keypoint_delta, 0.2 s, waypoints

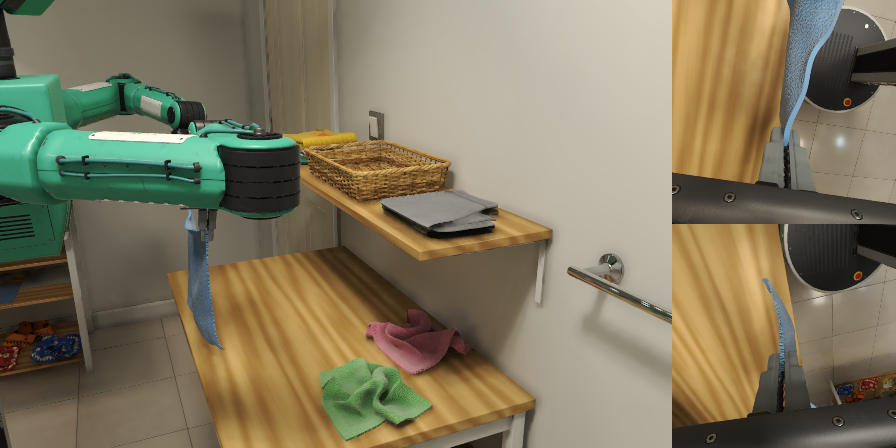R -271 368 1120, -17 96 23, -93 -8 -36, 3. L -364 367 1363, -2 98 -20, -92 -9 -37, 3. Base. Camera 679, -1 30 95, 100 2 0

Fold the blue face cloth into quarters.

R501501500500500500500500500 L500501500506501501497500498 B500499500
